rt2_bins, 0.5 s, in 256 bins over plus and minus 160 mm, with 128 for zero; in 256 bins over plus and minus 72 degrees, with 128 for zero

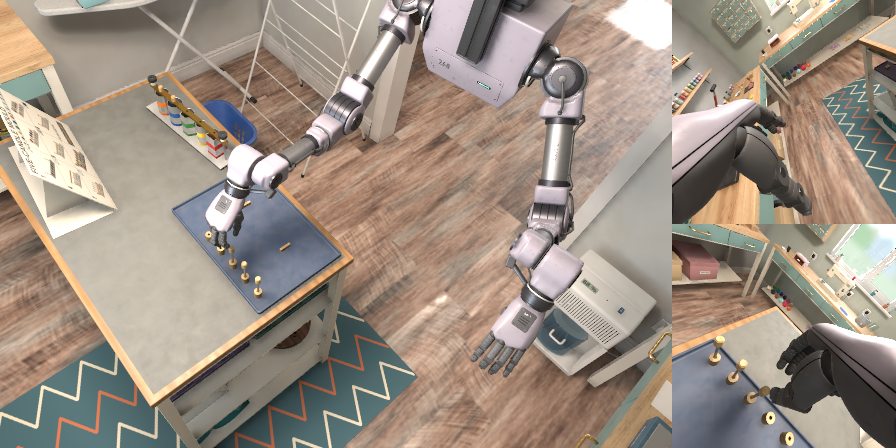R 727 -246 163, 0 0 -100, 100 9 0, 27, tips 15 26 124, 22 68 125, 5 68 125, -11 40 66, -27 38 59. L 593 426 294, 0 0 -100, -100 0 0, 96, tips 15 12 123, 26 -105 124, 5 -106 125, -16 -106 122, -40 -102 103. Base. Camera 1180 346 1292, -49 -30 -82, -62 78 9

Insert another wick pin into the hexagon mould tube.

0 128 128 125 128 128 128 183 128 128 128 128 128 128 128 128 128 128 128 128 128 128 128 128 128 128 128 128 128 0 128 128 128 128 128 128 128 128 128 128 128 128 128 128 128 127 126 128
